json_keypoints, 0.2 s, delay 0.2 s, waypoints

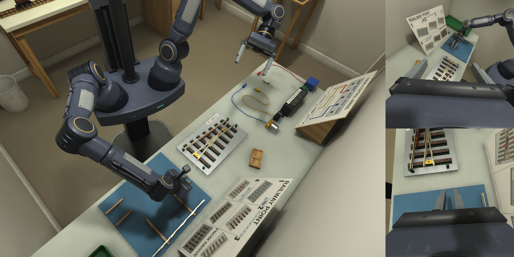R 560 -8 79, -15 61 -78, 97 23 0, 19. L 379 378 407, 47 -71 -52, -74 -64 20, 110. Base. Camera 842 -231 1015, -44 34 -83, 52 85 7
{"right": {"points": [577.8, -81.2, 172.2, 541.4, -12.5, 78.7, 578.9, -3.6, 78.6]}, "left": {"points": [322.5, 463.3, 469.1, 330.1, 336.2, 419.8, 426.9, 418.8, 393.3]}, "base": [0.0, 0.0, 0.000]}

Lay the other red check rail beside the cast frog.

{"right": {"points": [631.1, -165.1, 171.4, 596.2, -95.7, 77.9, 633.8, -87.4, 77.9]}, "left": {"points": [323.8, 464.2, 469.2, 329.3, 337.1, 419.9, 427.4, 418.1, 393.4]}, "base": [-0.2, 0.1, 0.000]}
